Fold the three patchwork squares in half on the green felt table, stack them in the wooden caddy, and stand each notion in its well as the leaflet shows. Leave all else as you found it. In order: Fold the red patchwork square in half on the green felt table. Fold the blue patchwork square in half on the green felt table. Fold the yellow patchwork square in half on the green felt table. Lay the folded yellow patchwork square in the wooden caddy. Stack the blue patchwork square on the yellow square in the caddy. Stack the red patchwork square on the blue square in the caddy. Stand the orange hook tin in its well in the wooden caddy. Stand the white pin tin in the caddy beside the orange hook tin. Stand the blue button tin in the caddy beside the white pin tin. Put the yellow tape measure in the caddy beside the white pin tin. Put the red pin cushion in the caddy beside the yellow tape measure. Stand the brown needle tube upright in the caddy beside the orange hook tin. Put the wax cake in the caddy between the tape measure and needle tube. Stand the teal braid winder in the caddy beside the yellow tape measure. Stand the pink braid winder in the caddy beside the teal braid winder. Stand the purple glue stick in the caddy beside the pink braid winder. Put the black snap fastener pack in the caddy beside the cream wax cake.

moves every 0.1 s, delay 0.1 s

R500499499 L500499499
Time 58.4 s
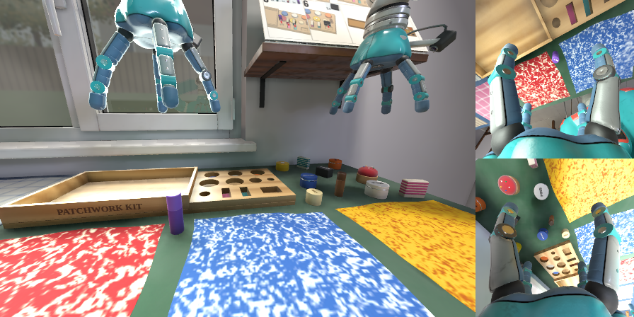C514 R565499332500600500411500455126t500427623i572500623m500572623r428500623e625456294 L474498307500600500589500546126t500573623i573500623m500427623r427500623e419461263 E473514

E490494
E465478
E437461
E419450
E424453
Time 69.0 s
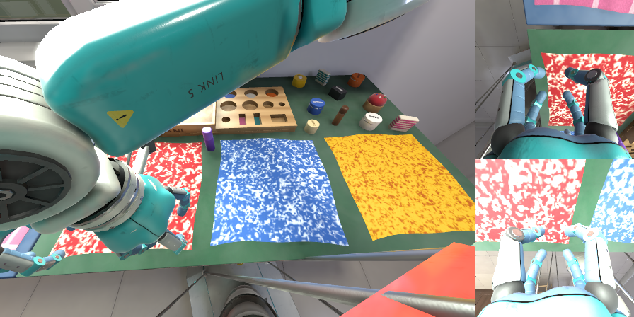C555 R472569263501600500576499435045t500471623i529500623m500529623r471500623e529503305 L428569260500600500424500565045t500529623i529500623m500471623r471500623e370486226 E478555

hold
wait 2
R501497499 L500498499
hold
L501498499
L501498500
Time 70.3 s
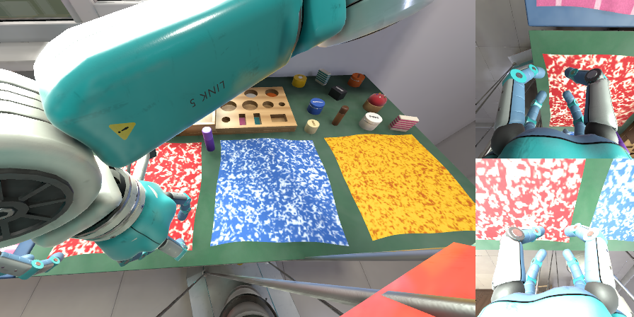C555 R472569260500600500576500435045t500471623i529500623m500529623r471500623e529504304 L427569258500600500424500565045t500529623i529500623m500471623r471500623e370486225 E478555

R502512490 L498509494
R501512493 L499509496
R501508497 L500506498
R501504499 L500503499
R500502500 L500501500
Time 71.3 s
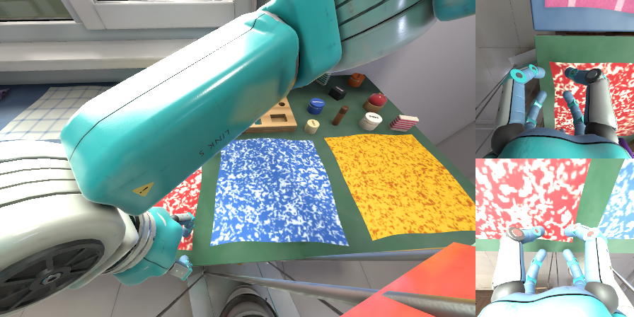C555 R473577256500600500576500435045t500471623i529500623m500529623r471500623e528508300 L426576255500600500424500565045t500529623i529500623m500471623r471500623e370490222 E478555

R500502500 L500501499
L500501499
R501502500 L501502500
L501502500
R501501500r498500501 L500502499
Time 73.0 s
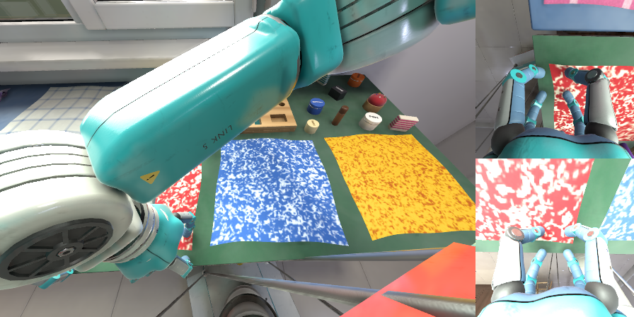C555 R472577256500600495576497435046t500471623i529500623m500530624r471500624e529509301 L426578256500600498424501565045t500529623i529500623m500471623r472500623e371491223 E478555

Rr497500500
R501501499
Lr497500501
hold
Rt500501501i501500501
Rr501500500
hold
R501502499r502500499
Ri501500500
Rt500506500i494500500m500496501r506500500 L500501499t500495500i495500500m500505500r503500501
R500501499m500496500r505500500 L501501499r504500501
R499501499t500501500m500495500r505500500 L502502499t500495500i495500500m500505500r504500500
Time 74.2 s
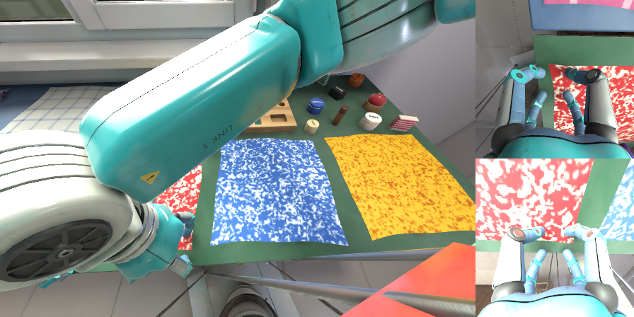C555 R472577256499600495576497435042t500472624i527500624m500528623r472500623e529509301 L427578256500600498424502565042t500528623i527500623m500473623r472500623e371491223 E478555

Ri494500500m500494500r505500500 Lt500495500i495500500m500505500r505500500
R499501498i494500500r505500500 L502502498t500495500i495500500m500505500r505500500
R498501498i494500500m500495500r505500500 Lt500495500i495500500m500505500
R498501498i494500500m500494500r505500500 L502501498t500494500i495500500m500505500r505500500
R498501498i499500500m500494500r505500500 L502502497t500495500i495500500m500505500r505500500
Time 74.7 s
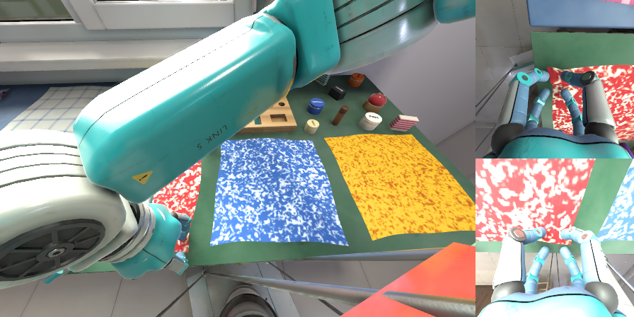C555 R472577256500600495576497435034t500473623i521500624m500521623r479500623e529509300 L427578256500600498424501565028t500521623i520500623m500480623r477500623e371492224 E478555

R497501498t500499500m500494500r505500500 L503502497t500494500i495500500m500505500r505500500
R497501499m500494500r506500500 L503502497t500499500i494500500m500506500r505500500
R497501499m500494500r506500500 L503501498i494500500m500506500r505500500
R497501499m500494500r506500500 L503502498i494500500m500506500r505500500
R497501499m500494500r506500500 L503502498i494500499m500506499r505500500
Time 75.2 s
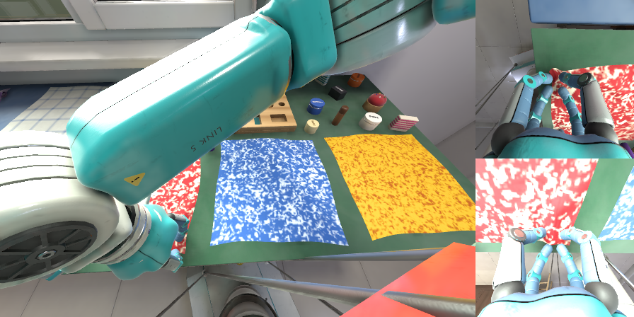C555 R471577256501600495576496435026t500474623i521500623m500513624r486500624e528509300 L428578256500600498424501565018t500518624i513500624m500487624r484500623e372493224 E478555

R497500500m500494499r506500499 L503501498i493500499m500506499r505500500
R498501500m500493499r506500499 Li494500500m500506500r505500500
Rm500494499r506500499 Li495500500m500505500r505500500
Rm500493502r505500500 L501502499i493500502m500506501r505500500
R499501500m500493501r507500501 Li492500501m500507502r505500500
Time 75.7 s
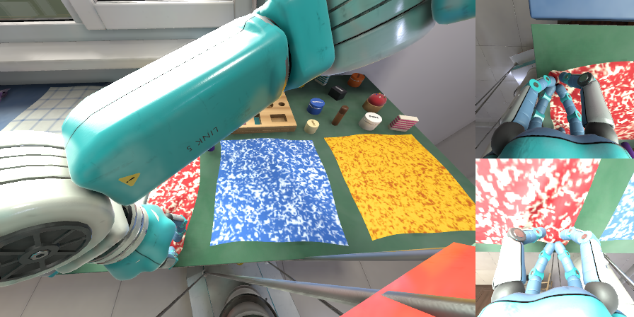C555 R470577256500600495576496435020t500473623i520500624m500507624r492500624e527509299 L429578256500600497424502565011t500518624i507500624m500493624r490500623e372493225 E478555

Rm500496500r508500501 Li492500500m500508501r506500500
Rt500501500i498500499m500497497r511500499 L499504499r507500500
Rt500515494i478500489m500474483r524500481 L500504499r509500501
Rt500528485i463500473m500455461r537500459 Lm500507497r510500499
Rt500533477i459500460m500446441r544500439 Lt500485493i471500483m500527484r524500482
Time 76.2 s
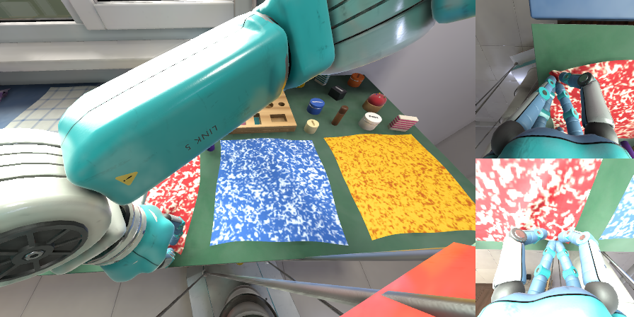C555 R469577255500600494576496435013t500480621i510500619m500507627r498500626e527509299 L429577256500600497424502565011t500518624i507500628m500494628r494500627e372493225 E478555

Rt500522484i468500469m500445440r546500448 L499504498t500473482i453500460m500546461r537500459
Rt500487509i508500506m500492497r502500501 Lt500467473i446500437m500554438r542500438
Rt500488510i506500506 Lt500472476i447500439r541500444
R502503501t500490508i504500505r502500500 Lr541500447
R502501501t500498503i500500502 L499500499r541500448
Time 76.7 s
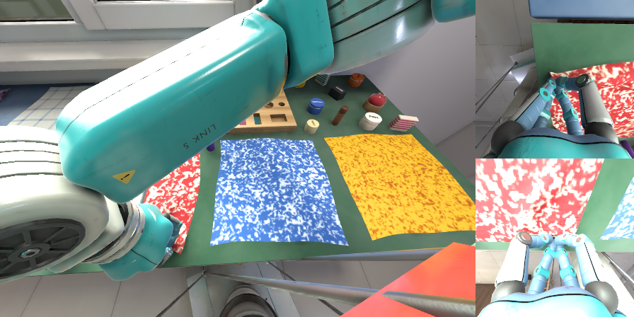C555 R469577256500600494576496435009t500485622i511500621m500507628r499500625e527509299 L430577256501600497424502565003t500511620i504500627m500495628r498500624e372493225 E478555

R502497501t500503501i497500501 L499496500
R501491502t500505500i495500500 L500491501
R500486501t500505500i495500500m500492497r501500500 L500487501
R500485501t500505500i494500500 L500485501
R500486502t500505500i493500499m500491497 L500485502
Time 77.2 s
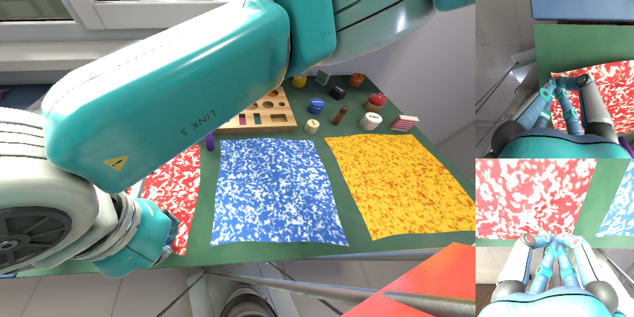C555 R470573256500600494576496435008t500488623i510500624m500509629r499500626e527507300 L429573256500600497424502565003t500511620i504500627m500494628r498500624e372491225 E478555

R500487502t500506500i491500501 L500487502
R500489501t500506500i490500500 L500489502
R500493500t500507499i494500497 L500493501
Rt500515491i475500481m500475481r517500484
Rt500510494i484500488m500483488r509500491
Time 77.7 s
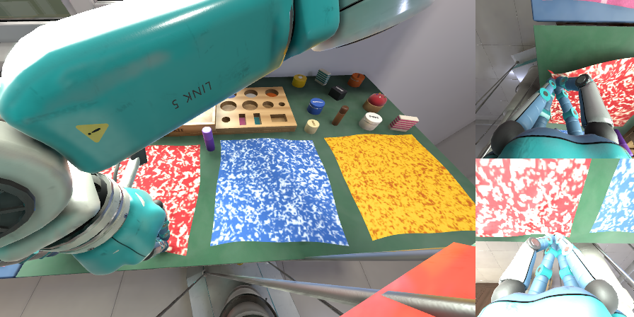C555 R470568257500600495576496435004t500491625i508500628m500509629r499500626e527505302 L429568258500600497424502565003t500511620i504500627m500494628r498500624e371488225 E478555

Rt500505496i490500493m500490492r503500494
Rm500490493
Ri491500495m500490494
R500499500t500504498i493500496m500492495r503500498
R500500502t500494499i504500498m500503497r492500500
R500501503t500481500i519500499m500518498r477500501
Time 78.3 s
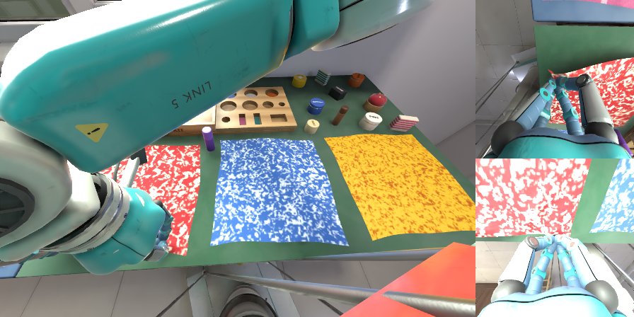C555 R470568257500600495576496435004t500491624i507500625m500509626r497500623e527505302 L429568258500600497424502565003t500511620i504500627m500494628r498500624e371488225 E478555

R499502504501500500500t500476499i525500499m500524498r471500501
R499503504t500482500
R499503504501500500500r486500500
R500504504501500500500m500505500
R500505502
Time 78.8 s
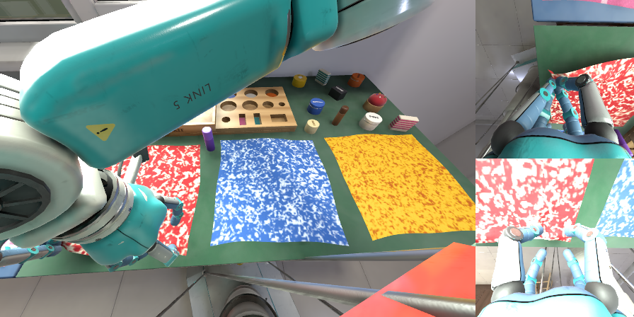C555 R469570260500600496576497435050t500468623i530500624m500531623r470500624e527505303 L429568258500600497424502565003t500511620i504500627m500494628r498500624e371488225 E478555

R500505501
R500503500t500501500
R500502500
R500502499
R501502499i499500500
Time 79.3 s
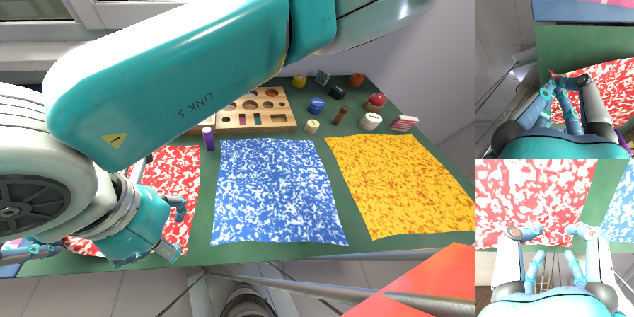C555 R469572261500600496576497435051t500468623i532500624m500532623r468500623e528505302 L429568258500600497424502565003t500511620i504500627m500494628r498500624e371488225 E478555

R501501499
R500501500
R500502500
R500502499
R501502499
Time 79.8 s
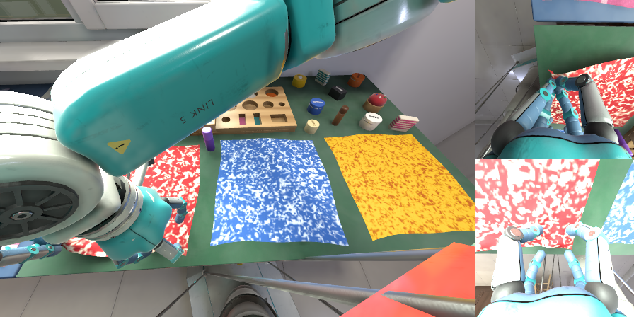C555 R469574261500600496576497435051t500468623i532500624m500532623r468500623e528506302 L429568258500600497424502565003t500511620i504500627m500494628r498500624e371488225 E478555

R501502499
R500501500501500500500
R500501500
R500502500
R500502499
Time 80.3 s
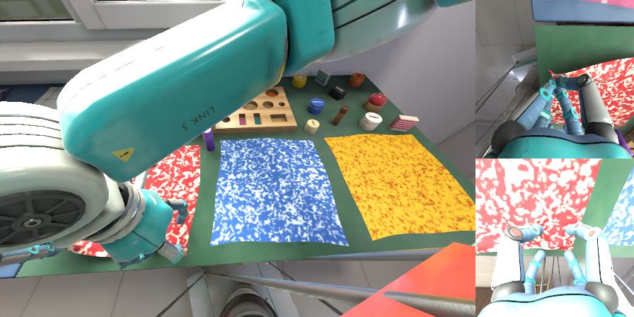C555 R469575260500600497576498435051t500468623i531500624m500532623r468500623e528507301 L429568258500600497424502565003t500511620i504500627m500494628r498500624e371488225 E478555

R500501499
R500501499
R501502499
hold
R500500500
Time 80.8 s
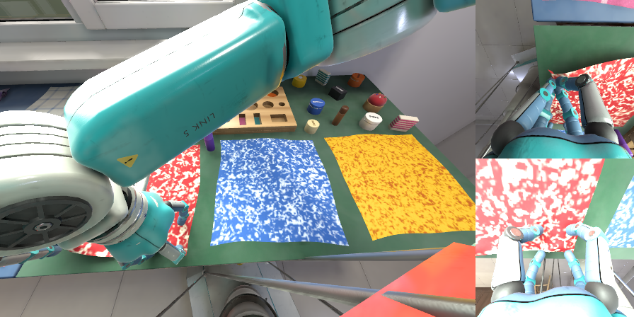C555 R469577260500600497576498435051t500468623i531500624m500532623r468500623e528507301 L429568258500600497424502565003t500511620i504500627m500494628r498500624e371488225 E478555

hold
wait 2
R500499501
R500500503
R500501503
R500501502r501500500
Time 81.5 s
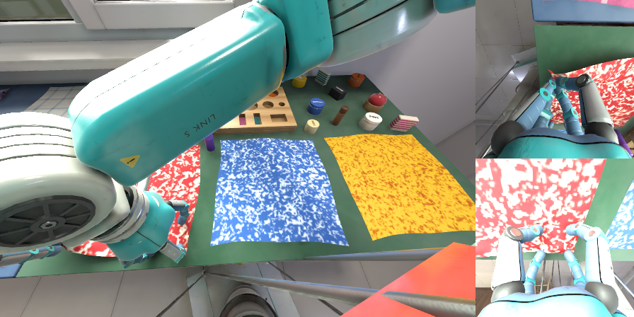C555 R469577261500600497576498435051t500468623i531500624m500532623r468500623e528507301 L429568258500600497424502565003t500511620i504500627m500494628r498500624e371488225 E478555

R500502501
hold
Rt500499500
Ri501500500
hold
Rt500499500r501500500
hold
Ri500500499
hold
Rm500499499
Rt500501500i499500500m500497499r503500500
Rt500504500i496500501m500495500r505500500
hold
Rt500504500i496500500m500496500
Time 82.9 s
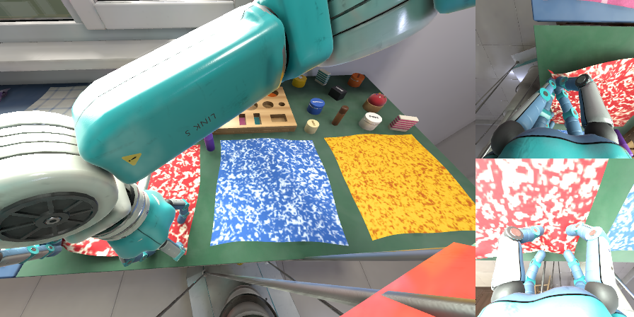C555 R468578261500600497576498435047t500470623i531500623m500530623r469500623e528507301 L429568258500600497424502565003t500511620i504500627m500494628r498500624e371488225 E478555

Rt500504500i495500500m500495500r505500500
Rt500504500i495500500m500495500
Rt500504500i495500500m500495500
Rt500504500i495500500m500495500r505500500
Rt500504500i495500500m500495500
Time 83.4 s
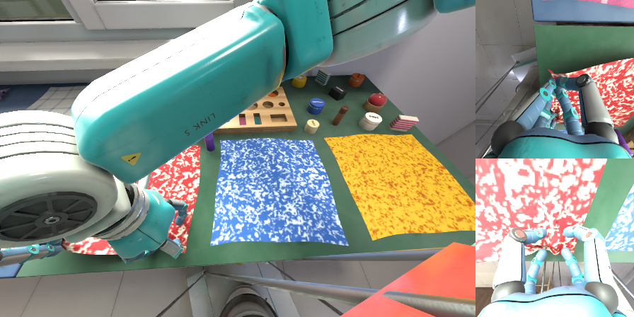C555 R468578261500600497576498435035t500475623i526500623m500524623r473500623e528507301 L429568258500600497424502565003t500511620i504500627m500494628r498500624e371488225 E478555

Rt500504500i495500500m500495500r505500500
Rt500505500i494500500m500495500r505500500
Rt500505500m500495500r505500500
Rt500505500i499500500m500495500r505500500
Rt500505500m500495500r505500500
